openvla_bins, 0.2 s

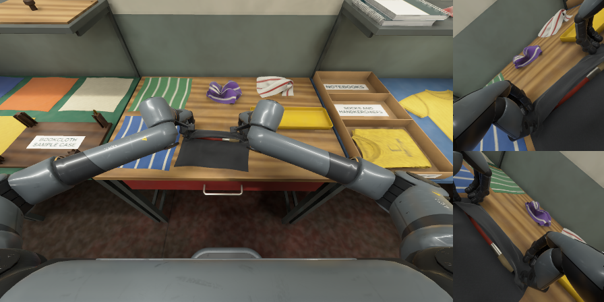R 70 -63 664, -1 57 82, -18 -81 56, 16, tips 17 31 123, 25 63 124, 6 64 125, -14 64 121. L -149 -72 670, 0 57 82, -18 81 -56, 17, tips 17 -30 123, 25 -64 124, 6 -64 124, -14 -65 121. Base. Head 0 55. Camera 1304, 0 -57 -82

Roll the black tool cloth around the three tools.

128 129 127 128 128 128 72 128 125 128 128 129 128 128 130 128 128 130 128 127 129 127 128 128 128 79 127 131 128 129 125 128 128 126 128 128 127 128 128 128 128 128 128
